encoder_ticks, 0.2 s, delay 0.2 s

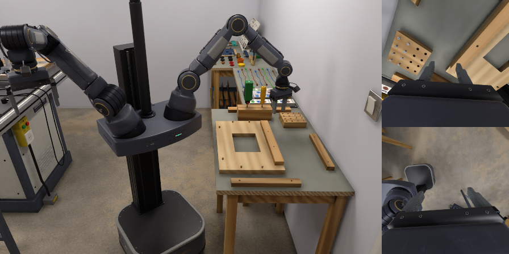R joints -30 -28 -41 91 -39 104 -20, 205 -483 402, 0 0 -100, 0 -100 0, 110. L joints 55 25 0 88 -15 51 -52, 311 591 121, 0 -1 -100, -8 -100 1, 54. Torso joints 585. Base. Camera 1216 -540 810, -73 47 -49, 55 83 -2
1710,1728,1584,3080,1602,3234,1816,110,2673,2337,2053,3054,1881,2626,1461,54,585,0,0,2048

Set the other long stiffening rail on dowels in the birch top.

1710,1727,1584,3081,1601,3234,1816,110,2785,2370,2014,2946,1964,2668,1463,54,585,0,0,2048
